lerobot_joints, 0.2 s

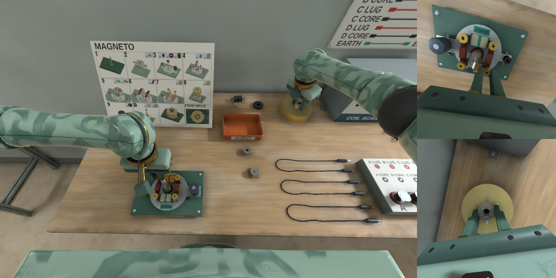R joints 83 28 -91 44 92 -86 -71, 655 -372 55, 16 -30 -94, -88 -48 0, 33. L joints 82 43 -98 131 100 -101 120, 333 150 74, 1 0 -100, 2 100 0, 15. Torso joints 333. Base. Head 0 55. Camera 140 0 539, 57 0 -82, 0 -100 0
{"right_j1.pos": 83.2, "right_j2.pos": 27.8, "right_j3.pos": -91.2, "right_j4.pos": 43.9, "right_j5.pos": 91.7, "right_j6.pos": -86.5, "right_j7.pos": -71.2, "right_grip.pos": 30, "left_j1.pos": 81.8, "left_j2.pos": 43.3, "left_j3.pos": -97.9, "left_j4.pos": 130.9, "left_j5.pos": 99.9, "left_j6.pos": -100.7, "left_j7.pos": 119.8, "left_grip.pos": 14, "t1.pos": 333.5, "forward.pos": 0.0, "left.pos": 0.0, "turn_left.pos": 0.0, "pan.pos": 0.0, "tilt.pos": 55.1}

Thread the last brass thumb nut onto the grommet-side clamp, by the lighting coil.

{"right_j1.pos": 83.1, "right_j2.pos": 27.5, "right_j3.pos": -91.2, "right_j4.pos": 43.3, "right_j5.pos": 91.7, "right_j6.pos": -86.4, "right_j7.pos": -71.4, "right_grip.pos": 0, "left_j1.pos": 81.4, "left_j2.pos": 43.3, "left_j3.pos": -98.0, "left_j4.pos": 130.7, "left_j5.pos": 99.4, "left_j6.pos": -100.5, "left_j7.pos": 119.5, "left_grip.pos": 0, "t1.pos": 333.4, "forward.pos": 0.0, "left.pos": 0.0, "turn_left.pos": 0.0, "pan.pos": 0.1, "tilt.pos": 55.1}
